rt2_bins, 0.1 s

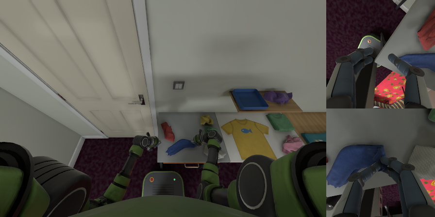R 391 -277 868, 6 0 -100, -19 -98 -1, 0, tips 0 -5 145, 12 7 146, -12 7 147. L 352 72 910, 0 0 -100, 44 -90 0, 34, tips 0 26 146, 12 -25 147, -12 -25 147. Base. Head 0 55. Camera 104 0 1798, 57 0 -82, 0 -100 0

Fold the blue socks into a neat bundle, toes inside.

0 129 121 123 128 130 126 255 128 128 128 128 128 128 128 128 128 127 123 125 128 128 128 187 128 128 128 128 128 128 128 128 128 128 128 128 128 128
